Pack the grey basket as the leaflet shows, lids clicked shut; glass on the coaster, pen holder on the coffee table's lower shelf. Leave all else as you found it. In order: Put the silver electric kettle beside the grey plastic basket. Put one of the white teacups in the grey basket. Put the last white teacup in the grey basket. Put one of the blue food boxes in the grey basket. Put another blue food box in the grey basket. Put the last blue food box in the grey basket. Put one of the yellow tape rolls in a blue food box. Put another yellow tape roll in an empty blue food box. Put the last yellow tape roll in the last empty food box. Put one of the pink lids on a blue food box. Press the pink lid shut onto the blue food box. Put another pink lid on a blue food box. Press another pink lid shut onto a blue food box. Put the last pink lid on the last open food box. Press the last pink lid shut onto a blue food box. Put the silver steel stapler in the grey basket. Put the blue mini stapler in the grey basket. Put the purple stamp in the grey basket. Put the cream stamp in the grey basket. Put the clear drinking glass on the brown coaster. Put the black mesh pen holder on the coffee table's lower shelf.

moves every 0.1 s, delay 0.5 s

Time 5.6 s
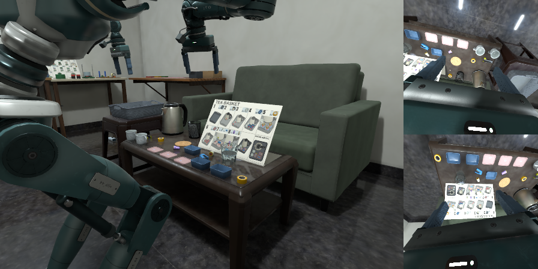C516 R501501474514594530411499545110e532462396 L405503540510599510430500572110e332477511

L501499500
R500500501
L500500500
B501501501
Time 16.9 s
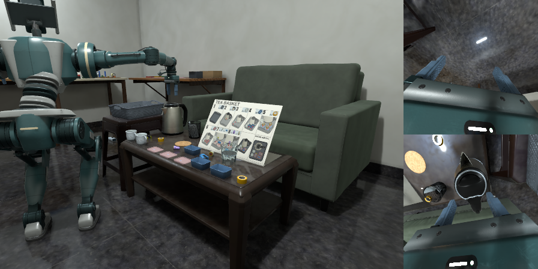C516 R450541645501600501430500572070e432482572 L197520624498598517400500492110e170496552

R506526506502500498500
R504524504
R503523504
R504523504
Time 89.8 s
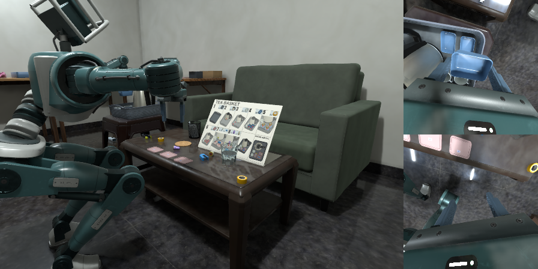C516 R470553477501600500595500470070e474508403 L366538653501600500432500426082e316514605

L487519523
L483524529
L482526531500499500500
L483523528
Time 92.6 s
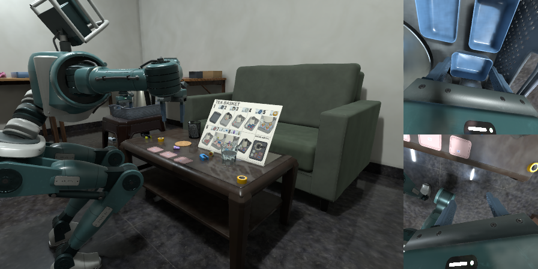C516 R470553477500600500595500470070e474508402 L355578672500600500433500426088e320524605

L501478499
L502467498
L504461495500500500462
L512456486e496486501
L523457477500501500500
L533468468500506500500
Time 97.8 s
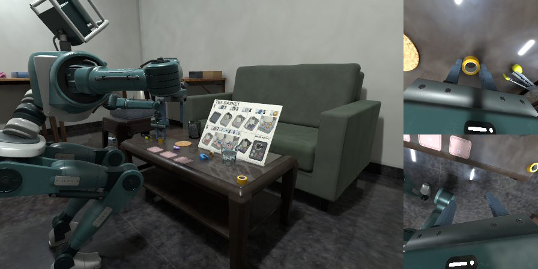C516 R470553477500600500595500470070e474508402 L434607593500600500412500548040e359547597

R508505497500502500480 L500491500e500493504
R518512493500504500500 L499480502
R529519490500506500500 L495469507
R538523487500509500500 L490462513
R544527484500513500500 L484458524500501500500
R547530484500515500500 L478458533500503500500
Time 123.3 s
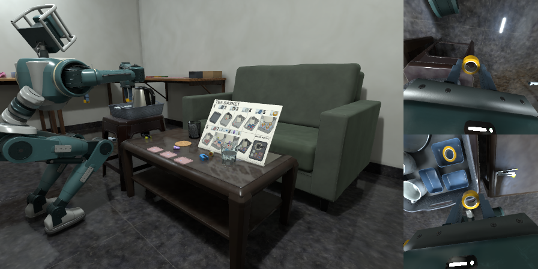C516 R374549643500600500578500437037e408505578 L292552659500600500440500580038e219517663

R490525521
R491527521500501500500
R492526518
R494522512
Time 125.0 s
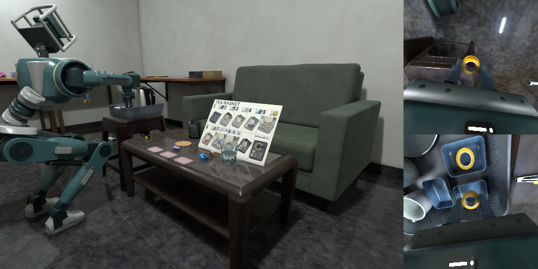C516 R368569656500600500577500437037e399514588 L292552659500600500440500580038e220517663

R500508500
hold
R500501500500500501508
hold
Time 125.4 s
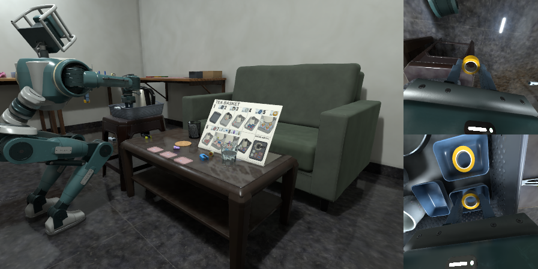C516 R369577656501600500578500437037e398518588 L292552659500600500440500580038e220517663

hold
hold
hold
hold
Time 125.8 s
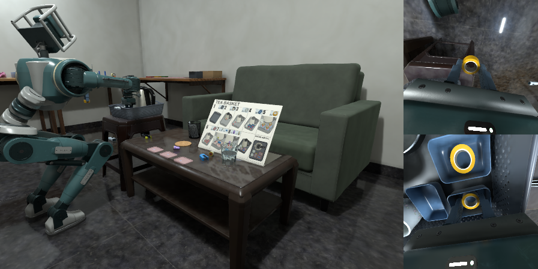C516 R369580656501600500578500437037e398520588 L292552659500600500440500580038e220517663

R500489500 L509495502500502500500
R500478500 L521490504500506500500e523494510
R501470499 L535491507500515500500e535488513
R502465496500500500528 L546495510500525500500e543484514
R508458486 L552498511500534500500e549488511
R516459473499501500500 L554501512500539500500e551496508
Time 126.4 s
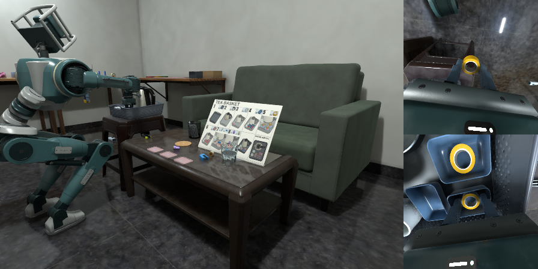C516 R369580656500600500578500437045e398520587 L292552659500600500440500580038e220517663

R525470461500506500500 L553502511500541499500
R530491451499512500500 L551506511500541500500
R533501448500518500500 L554506511501541499500
R533510447500521500500 L555510511501540499500
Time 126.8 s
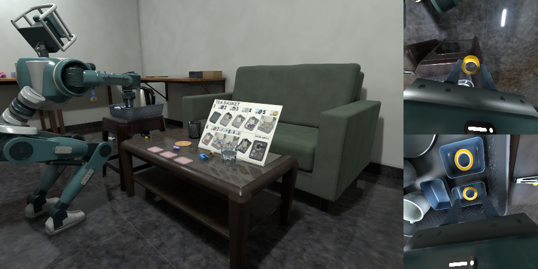C516 R369567655500600501578500437049e400514587 L307549662500600500459500591038e234512668

R532517447499525500500 L550516511501534499500
R531521449499528501500 L542521510501525499500
R531523450499529501500 L528522507500514499500
R532524450499530500500 L514519503
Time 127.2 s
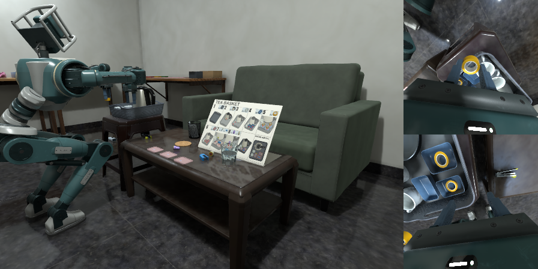C516 R379555639500600501571500430073e412509572 L330550667499600499518501598038e257511670

R530525450499531500500 L505511501
R530526451500532500500 L502504501
R530526452500531500500
R530526452499530500500
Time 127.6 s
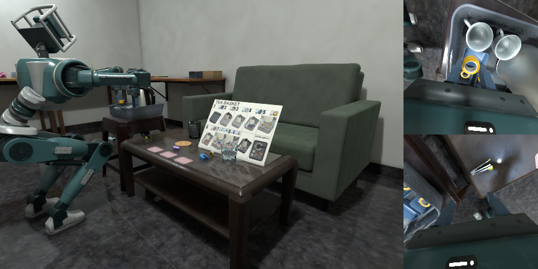C516 R393561616500600501541501409073e423512548 L351556671500600500564500577038e277512666

R530527452499529500500
R529528453500528500500
R529530453500525500500
R528531455500522500500
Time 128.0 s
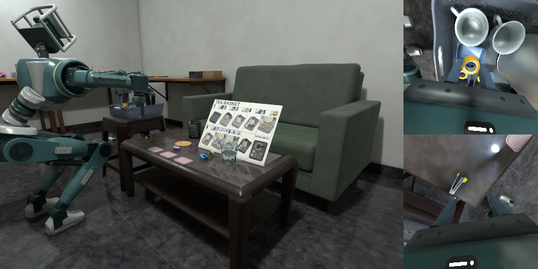C516 R407572594500600501494501400073e424515521 L355562672500600500567500574038e281515665

R525531460500518500500
R521530467500514499500
R514526478
R507520488500502500500
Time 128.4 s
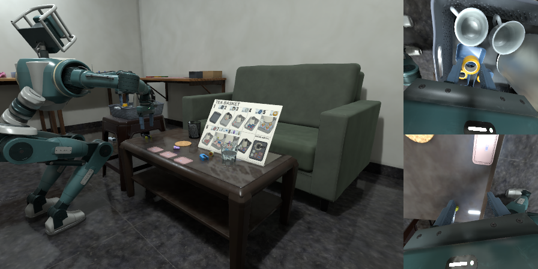C516 R420584573500600500451500413073e419514500 L355562672500600500567500574038e281515665

R503511496
hold
hold
hold
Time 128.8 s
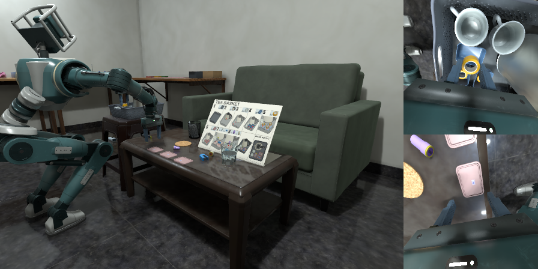C516 R431598555500600500429501430073e414511489 L355562672500600500567500574038e281515665

hold
hold
hold
L500500499
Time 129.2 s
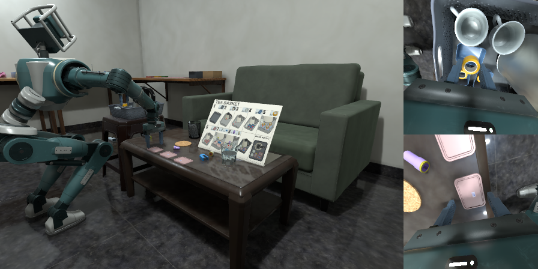C516 R433603552500600500427501431073e414512489 L355562672500600500567500574038e281515665

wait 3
L500510501
L499522501500500501500e499508499
L498527501e499510499
L499526501501500500500e499509500
L499526501e499510500
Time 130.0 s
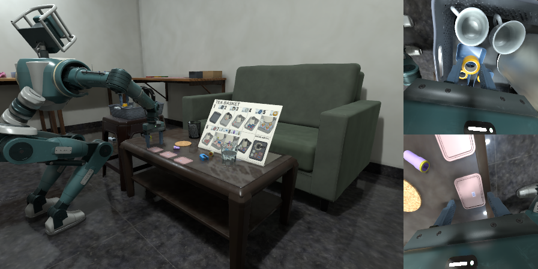C516 R433603552500600500427501431073e414512489 L355562672500600500567500574038e281515665

L500521500e500510499
L500516500
L500512500
L500506500
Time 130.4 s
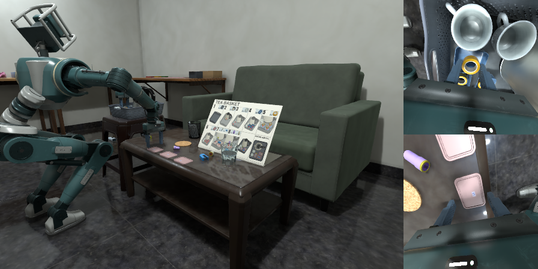C516 R433603552500600500427501431073e414511490 L355571672499600500567501574038e281518664

L500502500500500500507
hold
hold
hold
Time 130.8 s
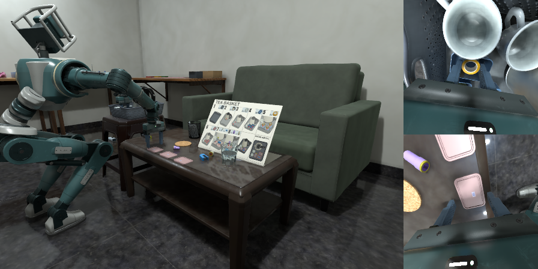C516 R433603552500600500427501431073e414512489 L355579672500600500567500575038e280522664

hold
hold
R500501499
R500503499
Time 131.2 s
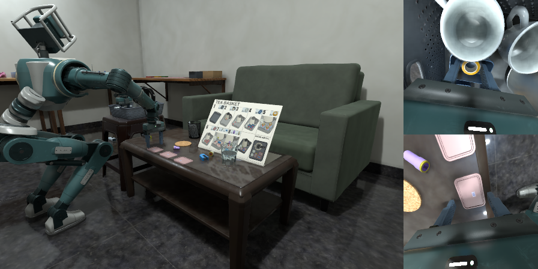C516 R433603552500600500427501431073e414512489 L355580673500600500567500575045e280523664

R501505498499499500500
R501505498
R500505498500499500500
R500505498500499500500
R501505499500499500500
R501504499500499500500
R500504499
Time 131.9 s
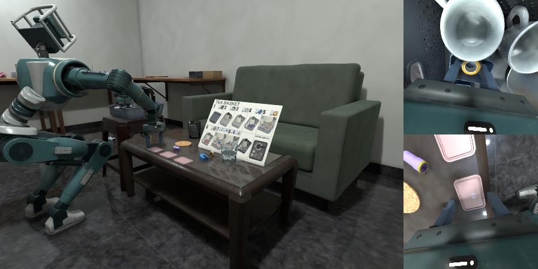C516 R433604552500600500428500430073e414512490 L355580673500600500567500575045e280523664

R500503500
R500503501
R500503500
R500503500
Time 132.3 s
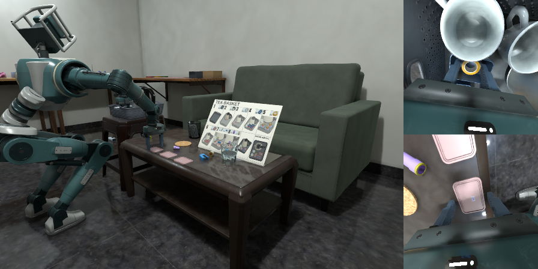C516 R433607551500600500429500430073e414513490 L355580673500600500567500575045e280523664

R500503500
R500500500
hold
hold
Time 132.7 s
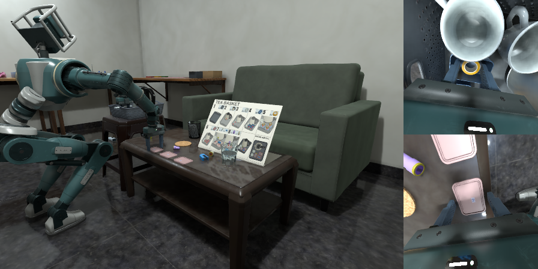C516 R433608551500600500429500429073e414513491 L355580673500600500567500575045e280523664

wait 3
R500501500500500500497
R500502500
R500502499500500500497
hold
R499502499499500501497
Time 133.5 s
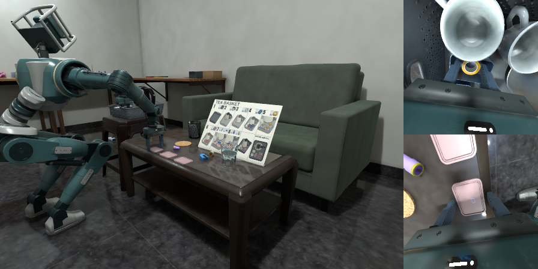C516 R433608551500600500429500429073e415513491 L355580673500600500567500575045e280523664

hold
R499502498499500500497
hold
R499502498500500501497
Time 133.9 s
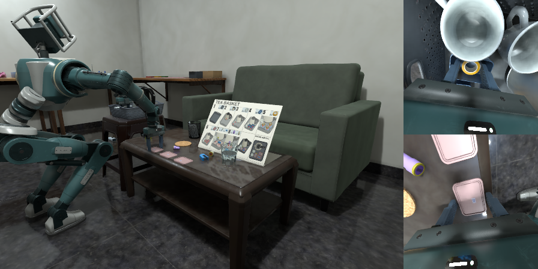C516 R434608551501600500429501429068e415513491 L355580673500600500567500575045e280523664

hold
hold
R498492501 L500489500
R496481505 L500478500
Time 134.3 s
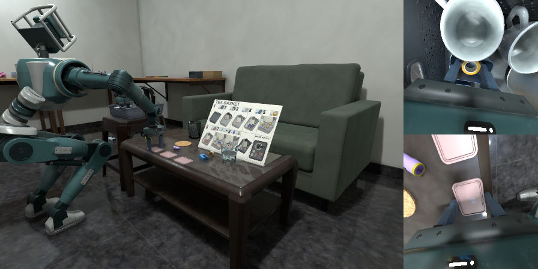C516 R434608551501600500429501429063e415513491 L355580673500600500567500575045e280523664

R492473519 L499469500
R486471532 L496464499
R480469542499499500500 L485456497
R477469548 L473453494
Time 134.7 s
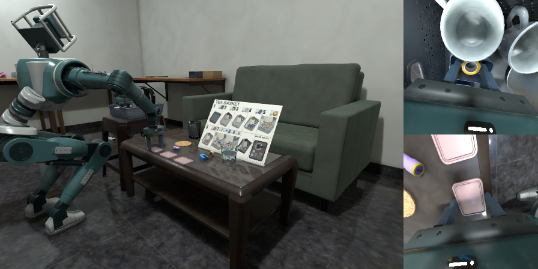C516 R433608551500600500429500429062e414513491 L355580672499600500567500575045e280523664

R476470551500499500500 L459461491e461482512
R476471551 L448474488
R476471551500499500500e513506547 L440486487
R476472552e511501550 L438494487
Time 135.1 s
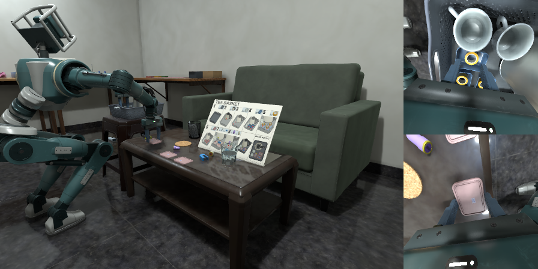C516 R429596561500600500429500429062e415513492 L353565672500600500567500575045e279517665

R476473552500499500500 L437500486
R476473552 L439505486
R476473552500499501500 L443508487
R476473552 L450508489
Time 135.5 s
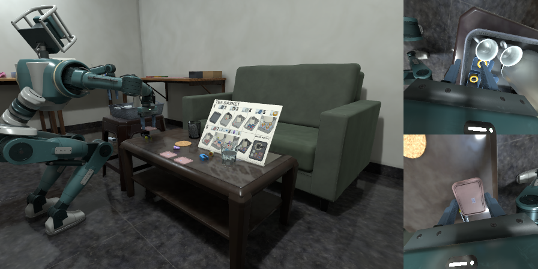C516 R418583584500600500430500428062e421518507 L334550668500600501567499574045e263510670

R476473552500499500500 L463507491
R476473552 L475505494
R475474552501499500500 L487503497
R475474553 L496501499499500500500
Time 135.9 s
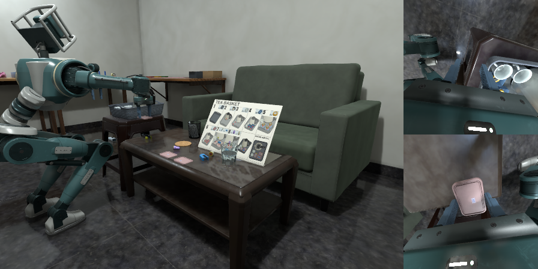C516 R407571607500600499431499427062e425518531 L307550662500600501567499575045e237511669

R475476554500499500500
R475478554
R475481555501499499500
R475485554
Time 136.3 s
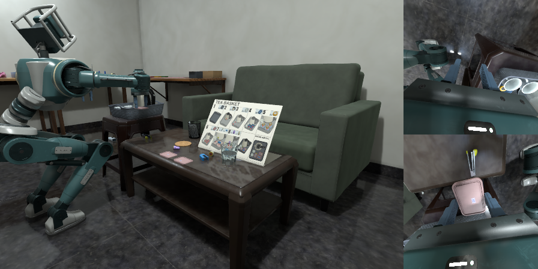C516 R397559630500600499432499426062e420515557 L292552659500600501567500575045e220512663

R479495547501499500500
R483505539
R488512529
R493516517
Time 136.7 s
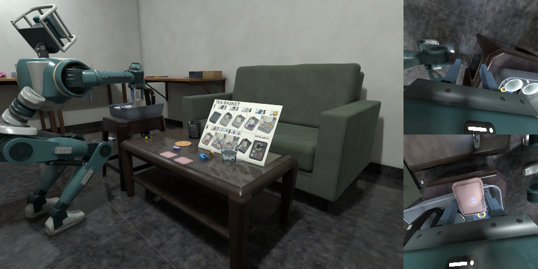C516 R385548654499600498433498426062e406509581 L292552659500600500567500574045e218512663

R499515508
R500508503
hold
hold
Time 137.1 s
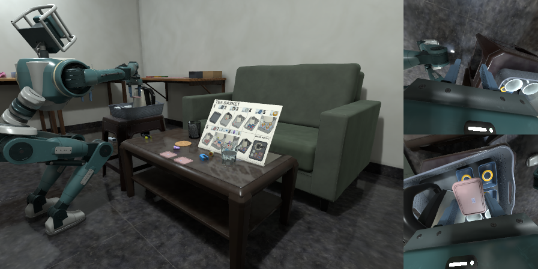C516 R376547673499600498434498425062e383503598 L292552659500600500567500575045e219512663

hold
hold
hold
hold
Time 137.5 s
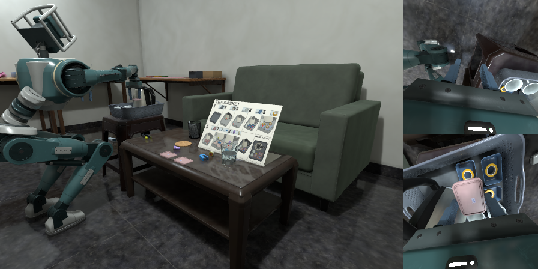C516 R375551676499600499434499425062e375505602 L292552659500600500567500575045e219512663

L499500501
hold
L500500500
hold
R501502499
R503509498
R505517496
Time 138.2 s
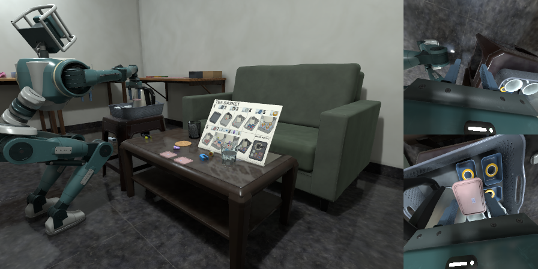C516 R375551676499600499434499425062e375505602 L292552659500600500567500575045e218512663

R506523494
R507525494501500499500
R507525494
R506525495
R504522496
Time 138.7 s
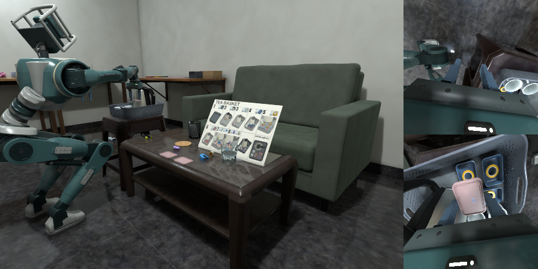C516 R376554676499600499434499425062e377506601 L292553659500600500567500575045e218512663

R502516498
R501509499
hold
hold
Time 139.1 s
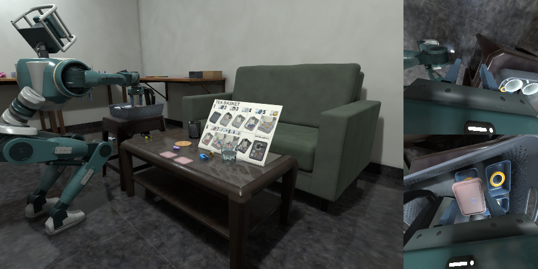C516 R379565673500600500434500425062e384512598 L292552659500600500567500575045e218512663

hold
R501500500500500500490
R502501499500500500490
R503502498500500500490
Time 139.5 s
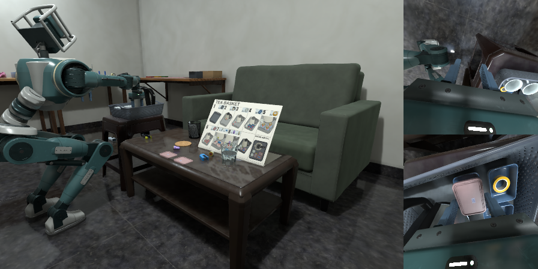C516 R380571672500600500434500425062e385516597 L292552659500600500567500575045e218512663

R503503497
R503503498
R503503498
R502504498
R501504499
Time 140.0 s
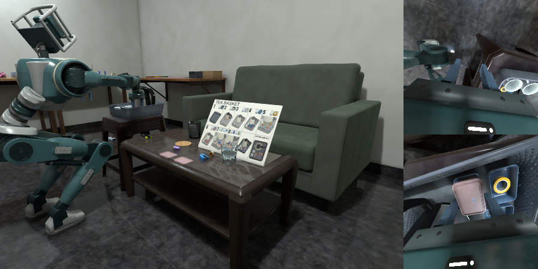C516 R380571672500600500434500425061e386516597 L292552659500600500567500575045e218512663

R500503500500500500510
R500501500500499500506
hold
hold
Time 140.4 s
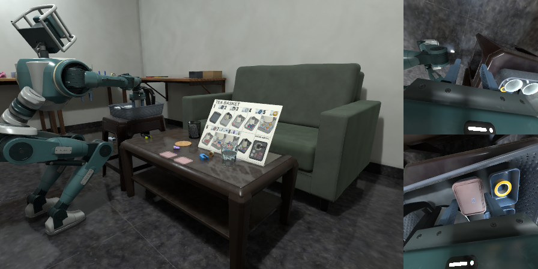C516 R382573671500600500434500425061e387517596 L292552659500600500567500575045e218512663

R500499500
R500498500
R500496500
R500496500
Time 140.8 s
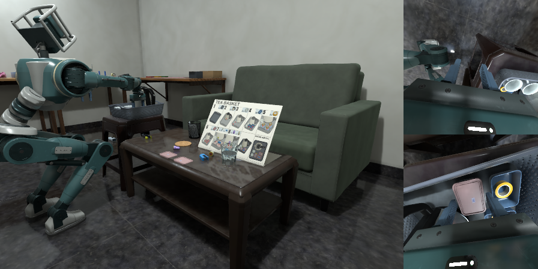C516 R382574671500600500435500424067e387518596 L292552659500600500567500575045e218512663

R500496500
R500496500
R500497500
hold
R500500500500501500465
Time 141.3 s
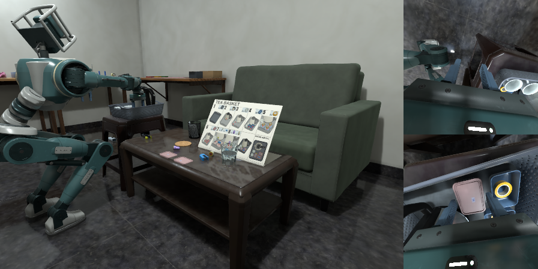C516 R382573671500600500435500424067e388517596 L292552659500600500567500575045e218512663

hold
hold
hold
hold
